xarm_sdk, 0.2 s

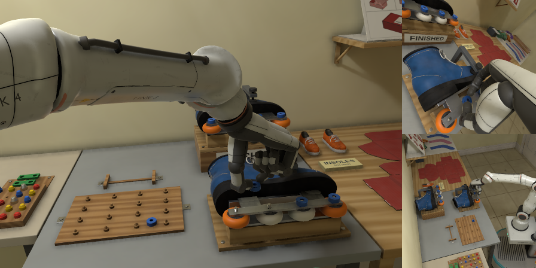R 511 -217 139, 1 1 -100, 74 -68 0, 7, tips 24 45 155, 26 84 157, 9 64 89, -14 61 79, -31 59 72. Base. Camera -110 -239 516, 90 20 -38, 19 -98 -5
arm.set_servo_cartesian([511.0, -217.0, 139.0, -179.8, -0.8, 47.5])
arm.set_gripper_position(45)
arm.move_thumb(24.4, 45.2, 155.5)
arm.move_index(25.9, 83.8, 157.1)
arm.move_middle(9.2, 63.6, 89.3)
arm.move_ring(-14.2, 61.0, 79.2)
arm.move_little(-31.3, 59.4, 72.3)
base.move(0.0, 0.0, 0.0)

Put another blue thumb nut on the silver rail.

arm.set_servo_cartesian([505.4, -235.4, 124.0, -180.1, -0.3, 47.3])
arm.set_gripper_position(0)
arm.move_thumb(25.6, 56.9, 150.7)
arm.move_index(27.7, 72.9, 151.8)
arm.move_middle(9.2, 63.1, 89.5)
arm.move_ring(-14.5, 60.8, 79.1)
arm.move_little(-30.4, 58.7, 72.8)
base.move(0.1, 0.0, 0.0)
